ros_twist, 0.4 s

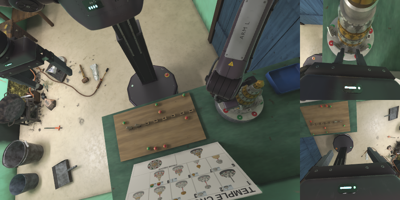R 364 -200 456, 0 0 -100, 0 -100 0, 110. L 492 375 101, 1 41 -91, 100 -3 0, 35. Base. Camera 640 101 778, -35 -10 -93, 23 95 -19

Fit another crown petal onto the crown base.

right_twist: {linear: {x: 0.000, y: 0.000, z: 0.000}, angular: {x: 0.00, y: 0.00, z: 0.00}}
right_gripper: {position: 0.110}
left_twist: {linear: {x: 0.001, y: -0.004, z: 0.012}, angular: {x: 0.00, y: 0.00, z: 0.00}}
left_gripper: {position: 0.035}
cmd_vel: {linear: {x: 0.000, y: 0.000}, angular: {z: 0.000}}
